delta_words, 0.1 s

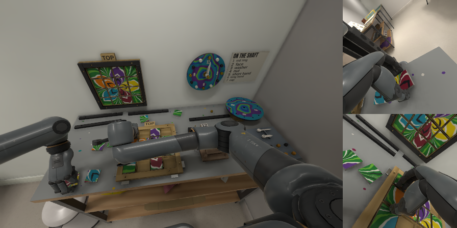R -190 511 350, 0 100 0, -15 0 99, 49, tips 17 11 124, 26 77 125, 6 78 125, -13 42 57. L -392 531 183, 0 100 0, -30 0 95, 49, tips 17 -12 124, 26 -77 125, 6 -77 125, -13 -40 67. Base. Camera 547, 0 69 72, 100 0 0

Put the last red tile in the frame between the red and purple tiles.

R right 4 up 10 away 2 ccw 1 open 12t500497500i501511500m500507500r500499505 L down 1 tipaway 0 close 17t500495500i500505500m500505500r500500500 B500500500
